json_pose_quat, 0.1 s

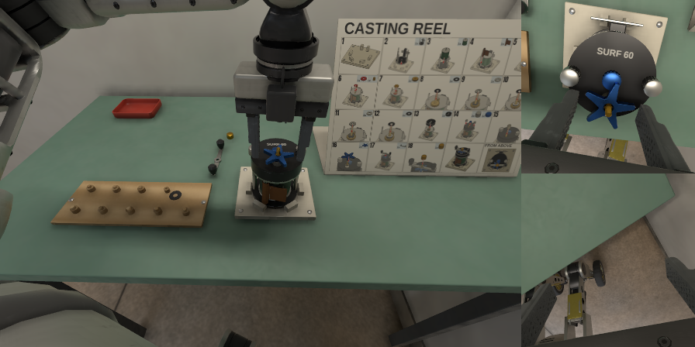R 400 -357 1075, 0 0 -100, 0 -100 0, 110. L 371 103 987, 0 0 -100, 26 -96 0, 58. Base. Head 22 45. Camera 115 30 1203, 65 26 -71, 37 -93 0
{"right": {"position": [0.400, -0.357, 1.075], "rotation": [0.000, -1.000, 0.000, 0.000], "gripper": 0.110}, "left": {"position": [0.371, 0.103, 0.987], "rotation": [0.001, 0.991, 0.132, 0.000], "gripper": 0.058}, "base": [0.000, 0.000, 0.000], "head": [0.379, 0.790]}

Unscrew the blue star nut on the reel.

{"left": {"rotation": [0.001, 0.993, -0.120, 0.000]}}
